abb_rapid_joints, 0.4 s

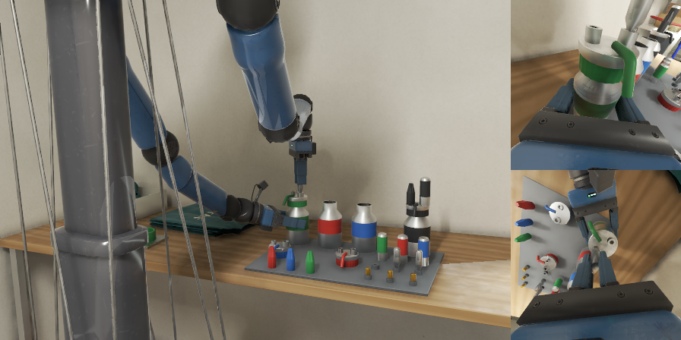R joints -17 42 59 0 -101 67, 641 -45 1048, -1 0 -100, 77 64 0, 16. L joints -11 26 30 111 -38 53, 649 -29 916, 65 -71 -26, -74 -68 1, 71. Torso joints 830. Base. Camera -775 -730 1338, 85 51 -16, 51 -86 -3
T_ROB_R: MoveAbsJ [-16.9,41.5,59.4,0.2,-101.2,67.3], vmax, fine, tool0;
T_ROB_R: g_MoveTo 16.3;
T_ROB_L: MoveAbsJ [-11.4,25.6,30.2,111.4,-37.7,53.4], vmax, fine, tool0;
T_ROB_L: g_MoveTo 70.8;
Set_torso [830.4];
Set_base [0.0,0.0,0.0];

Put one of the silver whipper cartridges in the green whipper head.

T_ROB_R: MoveAbsJ [-16.9,41.5,59.2,0.2,-100.9,67.4], vmax, fine, tool0;
T_ROB_R: g_MoveTo 40.3;
T_ROB_L: MoveAbsJ [-11.4,25.5,30.5,111.3,-37.8,53.5], vmax, fine, tool0;
T_ROB_L: g_MoveTo 60.0;
